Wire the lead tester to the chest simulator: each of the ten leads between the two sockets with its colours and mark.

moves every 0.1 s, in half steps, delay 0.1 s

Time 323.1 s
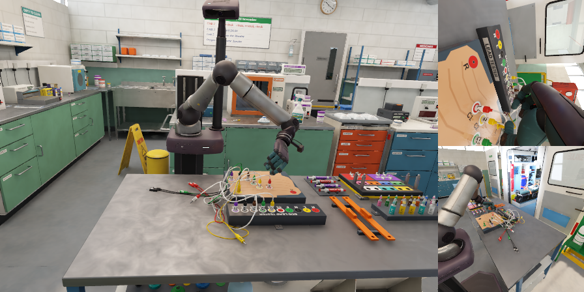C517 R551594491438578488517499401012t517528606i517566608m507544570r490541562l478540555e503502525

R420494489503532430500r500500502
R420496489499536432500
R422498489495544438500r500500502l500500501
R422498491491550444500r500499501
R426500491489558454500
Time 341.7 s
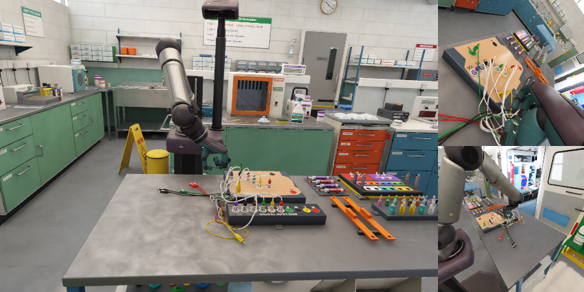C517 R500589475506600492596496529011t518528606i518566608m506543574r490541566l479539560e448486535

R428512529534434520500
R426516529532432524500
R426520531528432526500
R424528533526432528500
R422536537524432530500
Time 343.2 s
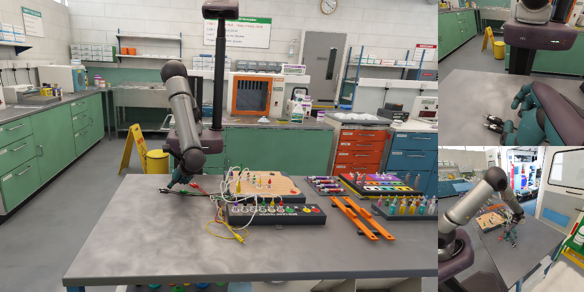C517 R458614493449585512516496599011t518528606i518566608m506543574r490541566l479539560e458506511

hold
R476504508500502500500
R452510513
R432520517498504500500
R430526519498506500500
R442532517
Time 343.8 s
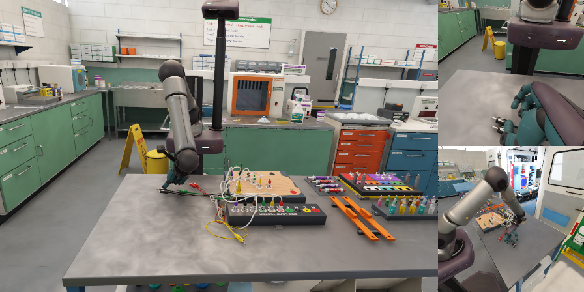C517 R451615494448585512517496598011t518528606i518566608m506543574r490541566l479539560e455506511

R460532512
R480526506
R498516502
R512506500
R522504496
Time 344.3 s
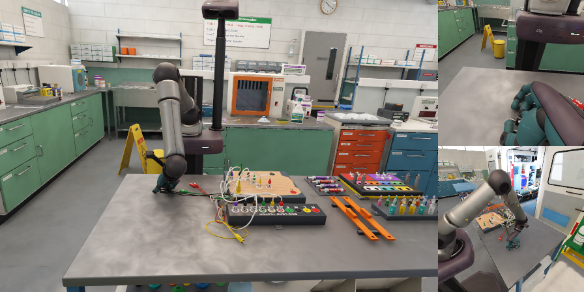C517 R443621496449585513520496598011t518528606i518566608m506543574r490541565l479539559e451509510

R526504494r499499502
R528504494t499500500
R528504496
R524504498
R516506498
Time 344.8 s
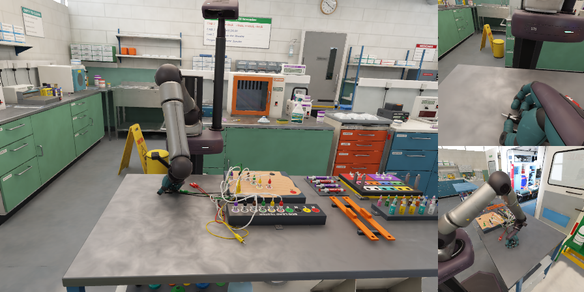C517 R449622495449585513520497598011t518529606i518566608m506543574r490540566l479539560e453510509

R508504500
Rt497499501
hold
Rt496498501
Ri499500500
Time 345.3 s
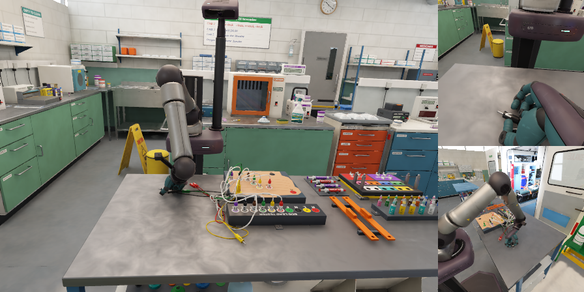C517 R451622495449585513520497598010t519529606i518566608m506543574r490540566l479539560e454511508

R502504498t495498501
R506504496
R508504494t495498501
R508504494
hold
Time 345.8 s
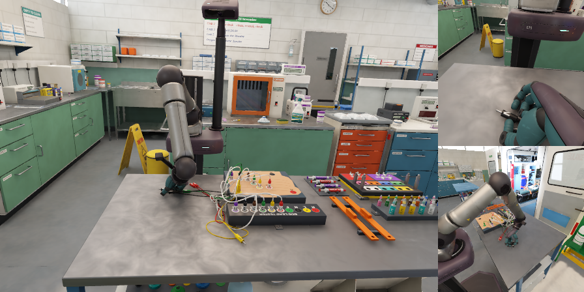C517 R452622494449585513520497598010t518529605i517566608m506543574r490540566l479539560e455511508

R502504498t495497502
hold
Rt495496502
hold
Rt495496503
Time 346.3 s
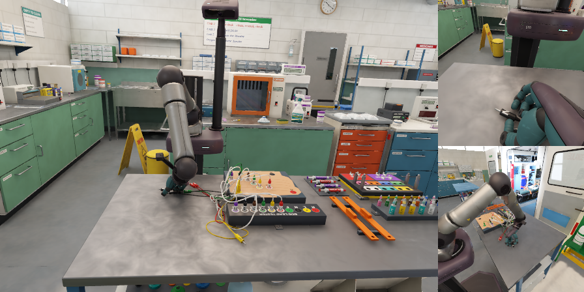C517 R452622493449585513520497598010t518529606i517566608m506543574r490540566l479539560e455511508

Rt495496503
Rt495495503
hold
hold
Rt498501501i501495500
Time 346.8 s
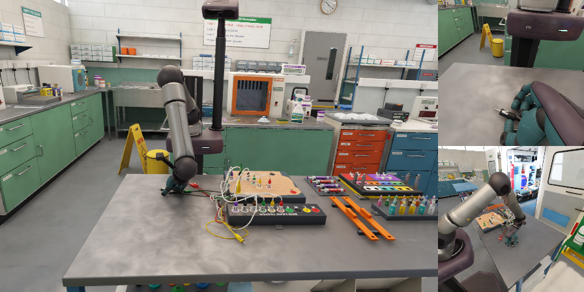C517 R452622493449585513520497598010t518529606i517566608m506543574r490540566l479539560e455511508

Rt499502500
Rt500502500i501495500
Rt499502500i500495500
Rt499503501i500495500
Ri500495500
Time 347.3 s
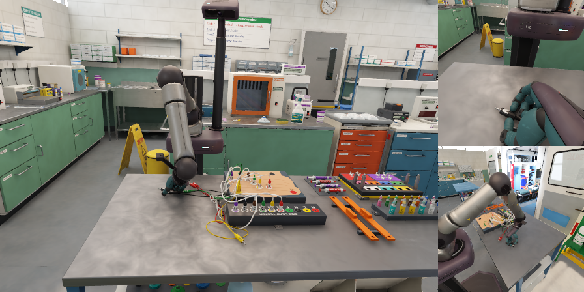C517 R452622493449585513520497598003t519532606i518558608m506543574r490540566l479539560e455511508

Rt499503500i501495500
Rt499499500i500499500
Rt499504499i501496498m500500499r500501498l500500499
Rt499508497i501492496m500500497r501500497l500500497
Rt500510496i502491495l501500497
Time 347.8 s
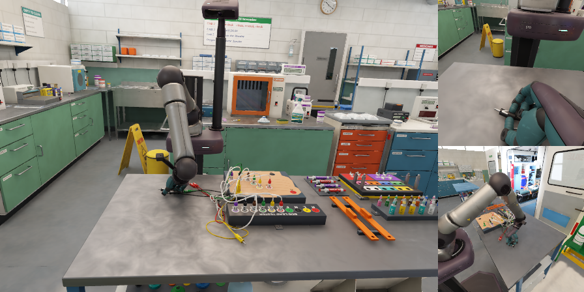C517 R452622493449585513520497598001t519533606i519556608m506543574r490540565l479539559e455511508

Rm500500497r500500497
Ri502491495m500500497r500500497l501501498
Rm500500497r500500497l501500498
Rm500500497r500500497l500500498
Rm500500497r500500497l500500498
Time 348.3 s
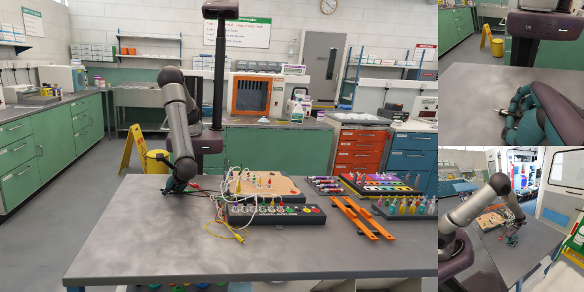C517 R452622493449585513520497598000t519535605i521556608m506543568r490540561l479540555e455511508

hold
Rm500500497r500501497l500501498
hold
hold
Rm500501498r499501499l500501499
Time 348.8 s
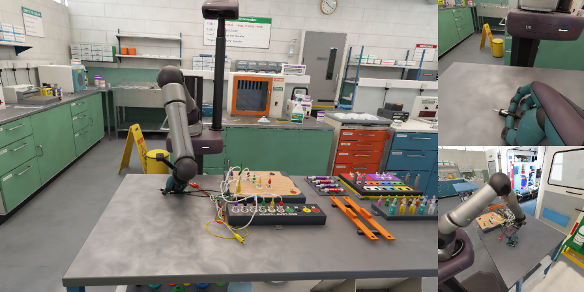C517 R452622493449585513520497598000t519535605i521556608m506543565r491541557l479541552e455511508

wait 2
Rm500501499r500502499
Rt500509496i500490494
R498498504t500514493i501486491
R498488504i502485491
R502470504500502500500t501515492
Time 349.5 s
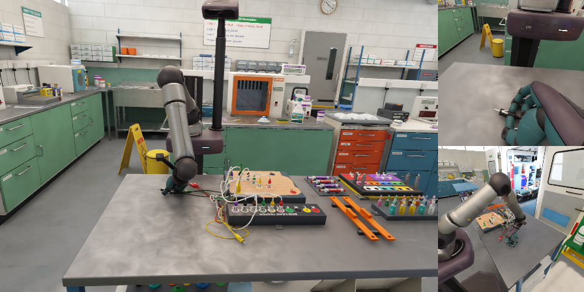C517 R452622493449585513520497598000t519535605i519555608m506545562r490543556l478542551e455511508

R506448504500504500500t501512494i503487492l500500499
R516432506496520498500t501508496i502492495
R530422510492540494500t500507497
R542424513486560494500i501493496
R548434515484568494500t500508496i501492495
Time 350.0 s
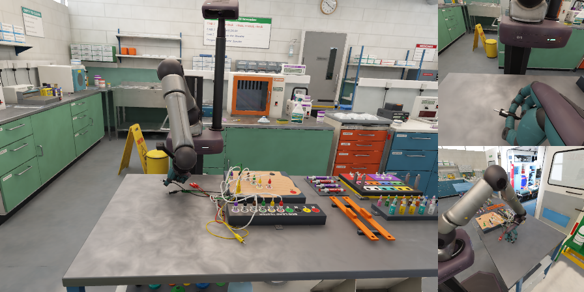C517 R455611494451586517530498595001t518535606i519555608m506545562r490543556l478542551e454504513

R550448515484572496500t501510495i502490494
R550458515484574498500t501512494i502489493
R550466517484574500500t502513493i501487492
R548470517484574500500t503515492i497488492e501454556
R548476517484574502500t504516491i498486491
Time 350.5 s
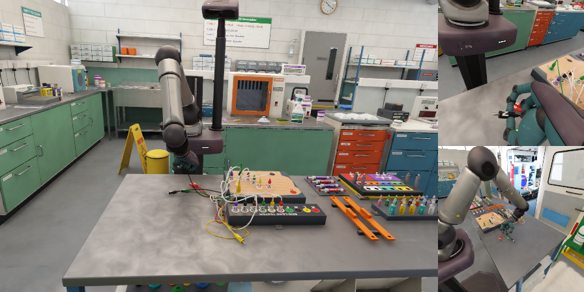C517 R467599498466590528576508565000t516535606i523554608m506545562r490543556l478542550e450492525

R548478517484574504500i502486490
R550480517484572506500t503514492i503487491
R550480517486572508500i502486491
R552482517488572510500t502509495i502491494
R554484519488574512500t501507497i502493496
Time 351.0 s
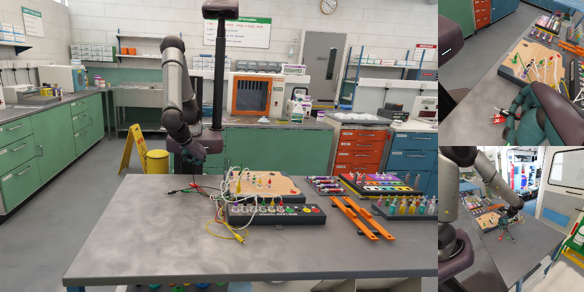C517 R481594502481593533598517507000t518535606i519555608m506545562r490543556l478542550e454479544

R556486521490574512500i500493496
R558486521492572512500t501507496
R560488521494570512500t501508495i500492495
R562488521496568510500t501508496i501493496
R560490521498562508500t501507497
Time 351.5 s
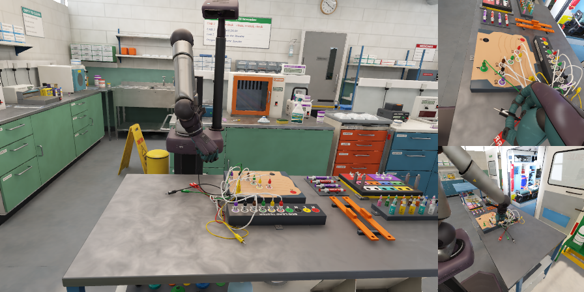C517 R493591507490593535587525457000t518535606i519555608m506545562r490543556l478542550e460473558

R558490521500556506500t501508496i502492495
R558492519502550504500t501510495i502491494
R560492521502546502500t501508496i502492495
R562492521502542498500i501493496
R566494525500540494500t501507496
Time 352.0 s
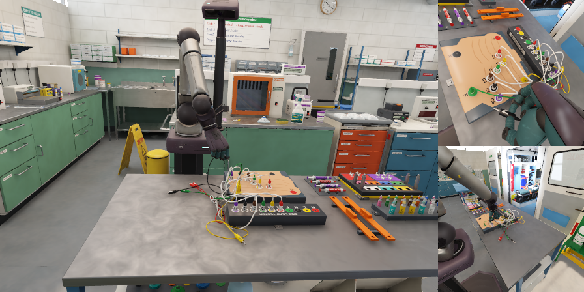C517 R507589511501593537559529425000t518535606i519555608m506545562r490543556l478542550e465471569

R580494529498538488500
R596494535498536482500
R608496537496528476500
R612498539494518470500
R596502535494508472500
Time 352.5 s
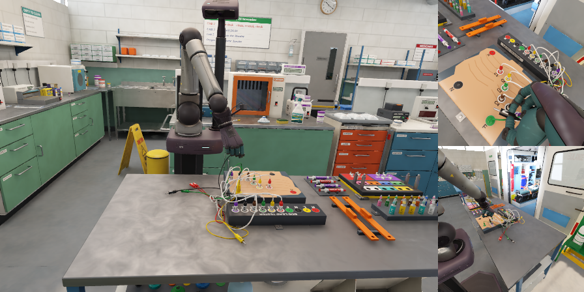C517 R530588519522592533538523410000t518535606i519555608m506545562r490543556l478542550e468471572

R572502527494502476500t501509496i501491495
R552502519496500482500t501511495i502490494
R540502515496498484500t501512494i502489493
R546502517496496484500t501507497i501493496
R554504519496494482500t502508496
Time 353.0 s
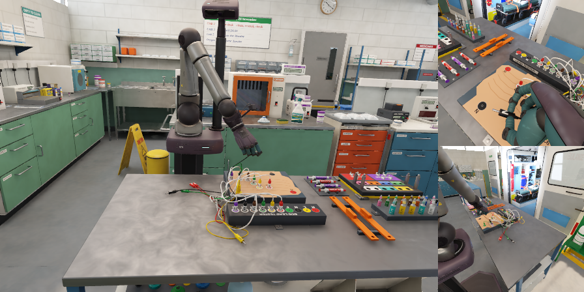C517 R546589524537588529539513409000t517535606i524555608m506545562r490543556l478542550e464473559

R574506525496492476500
R590512531494488472500i499493496
R596516531496488474500
R592520533496490478500i501492495
R576522527498494484500t502509495
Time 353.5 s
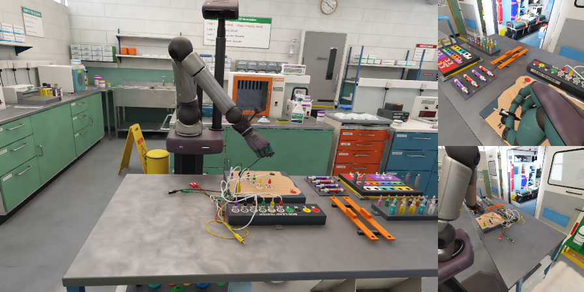C517 R564591530550581530548503412000t518535606i519555608m506545562r490543556l478542550e463489527

R558522523t501509496
R532514512494500504500t501508496i500493496
R504504502488502518500i500493496
R488496494480506534500e559422605
R482490492475510544500e568418631
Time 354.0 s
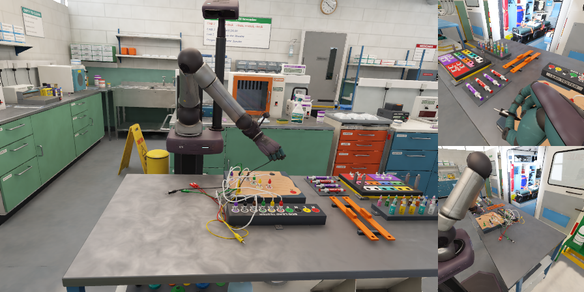C517 R573595533548584526549500413000t518535606i519555608m506545562r490543556l478542550e475488529

R486486492471512552500t501510495i502491495e567440613
R488486492469514560500t501511494i502490494e563474569
R486494494469514568500t502513493i503488493
R486500498471514574500t502514492i503487492
R486504498473514576500t502516491i503486490
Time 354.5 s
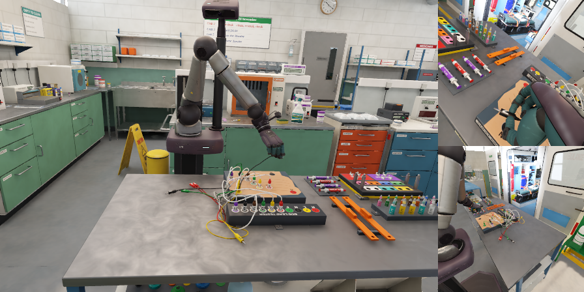C517 R570594529515599504541497409000t518535606i519555608m506545562r490543556l478542550e486481544

R486506496473514576500
R486508496473514574500
R486512494475514572500
R488516494477514568500
R490522494481514562500
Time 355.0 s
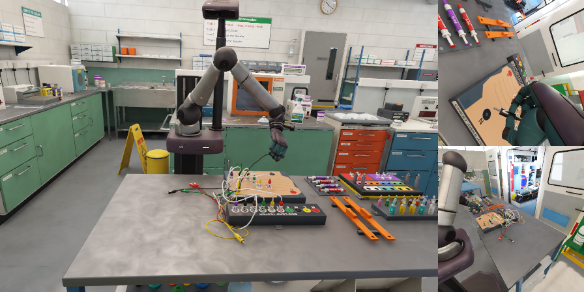C517 R565595527459590484532498405000t518535606i519555608m506545562r490543556l478542550e509492543

R492522496483510550500
R494522498488508538500t502514492i502487491
R496518498492504526500t501510494i501490494
R498510500496502514500t501507496i501493496
hold
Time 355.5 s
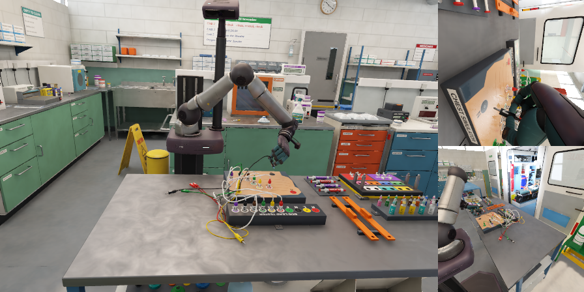C517 R563599526428566479526497403000t518535606i519555608m506545562r490543556l478542550e526506544

R498500502
hold
hold
R498506500498502512500
R500512498496502524500e534532516
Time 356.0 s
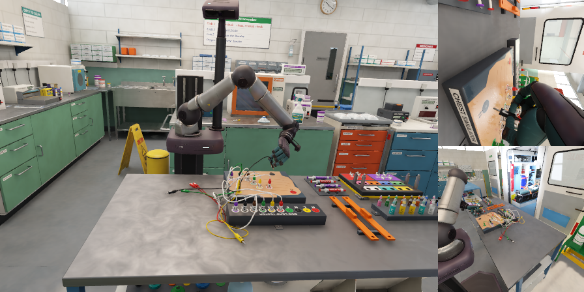C517 R563599526426564478526497403000t518535606i519555608m506545562r490543556l478542550e527508545

R500516496496502532500e546538531
R500514496496502530500e542532537
R500512498e530522532
R498510500498500508500e518512522
R498508502e510508512
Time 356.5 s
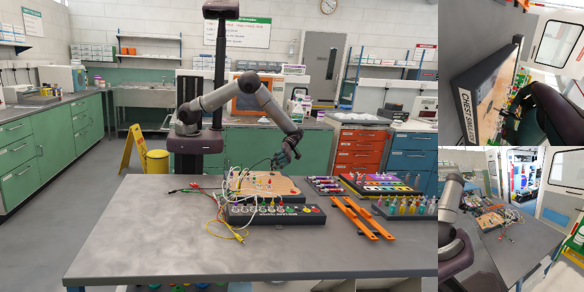C517 R563602525415548478524499403000t518535606i519555608m506545562r490543556l478542550e535514551

R498508502e506506506
R498508502
R498506500
R498504502
hold
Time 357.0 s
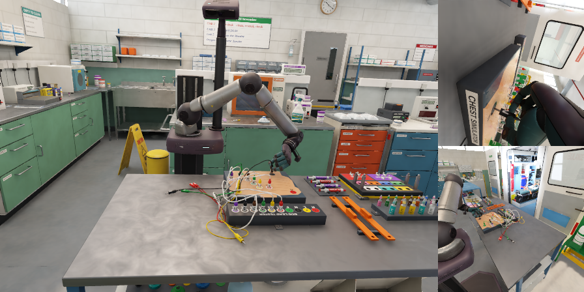C517 R563604525415547478525499403000t518535606i519555608m506545562r490543556l478542550e536515552

hold
R504502504t501509495i501491495m500500501l500500501
R510502506t502514492i502487491r500500501
R510504506t502519489i503483488
R506504504t503521487i504481486
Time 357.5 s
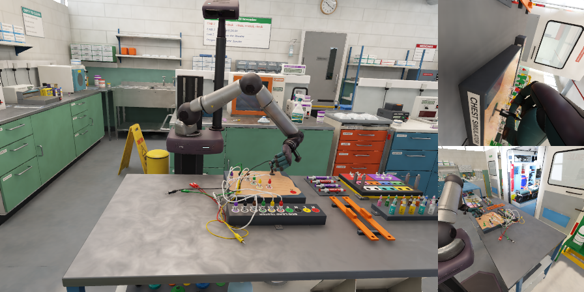C517 R563604525415547478525499403000t518535606i519555608m506545563r490543556l478542551e536516552

R500508504t504523484i505479483r500500499
R498510506t504524483i505478482
R498512506502500496500
R498514506502500492500m500500499
R498516506502500490500
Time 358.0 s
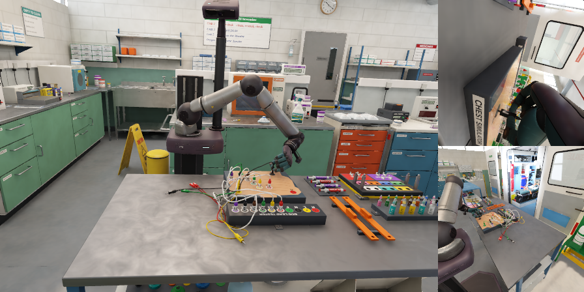C517 R564606525415548478524499403000t517536606i518556609m506545563r490543556l478542551e537517553

R498520506502500490500
R498520504
R498520504
R498520504504498498500t505522485i506477481l501500499
hold
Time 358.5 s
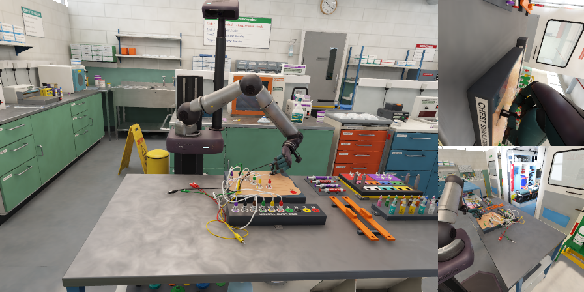C517 R564608526418553479524498403000t515537605i518556609m506545562r490543556l478542551e537516552

hold
R498514504502500500500
hold
Rt507521487i506478482
R498508502t506517490i504481486
R498502500t505512494i503485490l500501500
R498496500t505508496i503489493
